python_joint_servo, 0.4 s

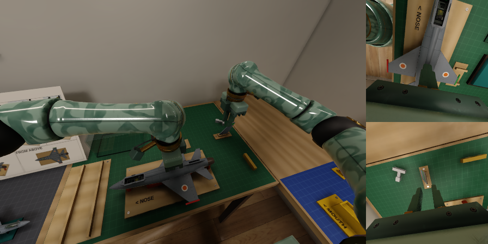R joints 73 51 -51 95 123 -135 -4, 533 -325 902, 0 1 -100, -100 0 0, 24. L joints 105 5 -97 103 121 -99 38, 401 -46 892, 0 -1 -100, 100 1 0, 0. Torso joints 247. Base. Camera 185 -23 1287, 70 -20 -68, -28 -96 0
right.servo_j([1.267, 0.883, -0.890, 1.664, 2.152, -2.350, -0.070])
right.gripper.move(0.024)
left.servo_j([1.824, 0.095, -1.696, 1.793, 2.119, -1.726, 0.657])
left.gripper.move(0.000)
torso.move(0.247)
base.move(0.000, 0.000, 0.000)

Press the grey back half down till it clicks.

left.servo_j([1.813, 0.094, -1.702, 1.792, 2.104, -1.720, 0.656])
left.gripper.move(0.001)
